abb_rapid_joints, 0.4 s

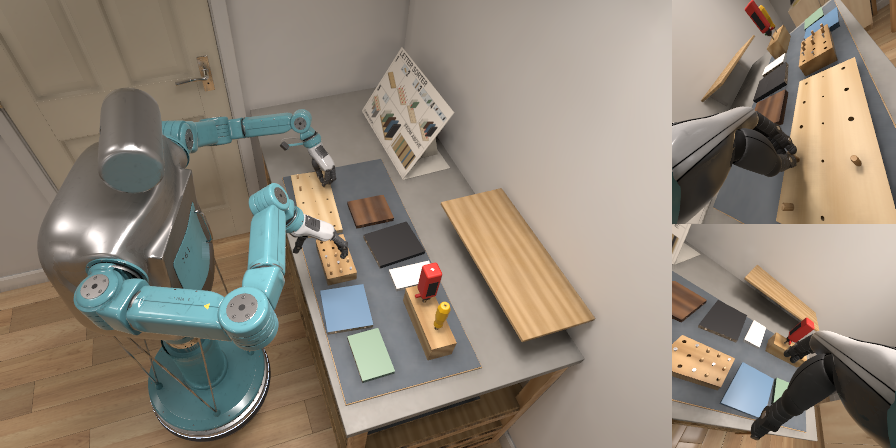R joints 104 16 -89 111 -118 94 -86, 462 1 257, 0 0 -100, 100 0 0, 96, tips 15 -12 123, 21 106 124, 4 106 125. L joints 8 54 6 91 78 -70 -44, 444 446 53, 0 0 -100, -79 62 0, 0, tips 15 -41 124, 24 -55 125, 7 -55 125. Torso joints 324. Base. Camera 529 -694 1219, -2 63 -78, 100 4 0
T_ROB_R: MoveAbsJ [104.4,15.5,-88.7,110.9,-118.5,93.7,-85.9], vmax, fine, tool0;
T_ROB_R: g_MoveTo 96.0;
T_ROB_R: Set_thumb [15.0,-12.0,123.1];
T_ROB_R: Set_index [21.2,105.6,124.3];
T_ROB_R: Set_middle [4.0,106.3,125.3];
T_ROB_L: MoveAbsJ [8.5,53.6,6.3,90.9,78.4,-70.0,-43.8], vmax, fine, tool0;
T_ROB_L: g_MoveTo 0.0;
T_ROB_L: Set_thumb [15.0,-41.3,124.1];
T_ROB_L: Set_index [24.3,-54.9,125.3];
T_ROB_L: Set_middle [6.6,-55.5,125.5];
Set_torso [324.3];
Set_base [0.0,0.0,0.0];

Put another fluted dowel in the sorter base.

T_ROB_L: MoveAbsJ [8.4,53.5,6.2,90.8,78.3,-69.8,-44.0], vmax, fine, tool0;
T_ROB_L: Set_thumb [15.9,-41.0,124.1];
T_ROB_L: Set_index [24.2,-55.6,125.2];
T_ROB_L: Set_middle [6.5,-55.9,125.2];
